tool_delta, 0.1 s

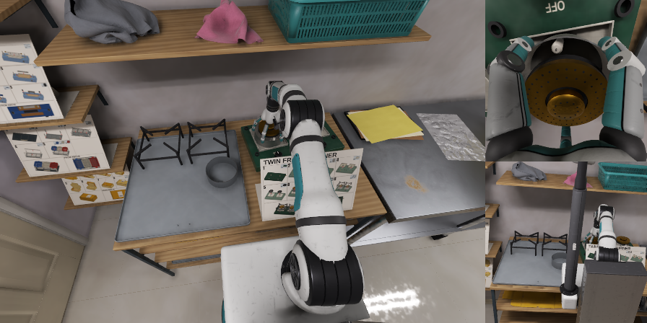R 143 788 782, 0 100 0, -69 0 72, 151, tips 0 -84 147, 79 -26 147, 49 67 147, -49 67 148, -79 -26 147. Base. Camera 896, 0 81 59, 100 0 0

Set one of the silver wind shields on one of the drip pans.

R500500500500500500494t500499500i500500501m500500501r500500501l500500501
